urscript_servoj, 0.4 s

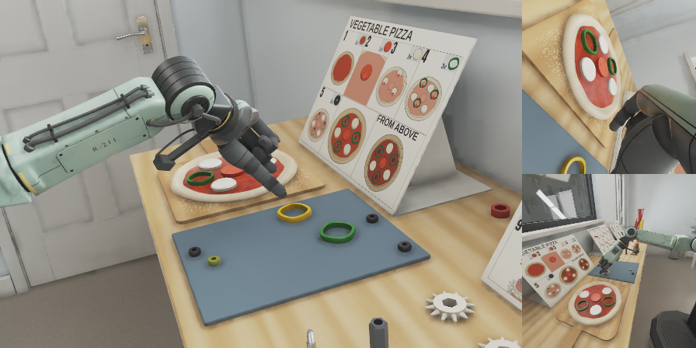R joints 19 7 97 31 -64 -91, 647 -103 932, 48 -32 -82, 56 83 1, 53, tips 20 7 148, 19 106 150, 8 52 89, -13 48 79. Torso joints 775. Base. Camera 103 -758 1299, 57 72 -39, 74 -66 -12
servoj([0.3347, 0.1148, 1.6851, 0.5424, -1.1163, -1.5822])
rq_move(138)
set_thumb([0.020, 0.007, 0.148])
set_index([0.019, 0.106, 0.150])
set_middle([0.008, 0.052, 0.089])
set_ring([-0.013, 0.048, 0.079])
set_torso([0.775])
set_base([0.000, 0.000, 0.0000])

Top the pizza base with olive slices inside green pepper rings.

servoj([0.5200, 0.2068, 1.5354, 0.6363, -1.1388, -1.7408])
set_ring([-0.013, 0.048, 0.080])
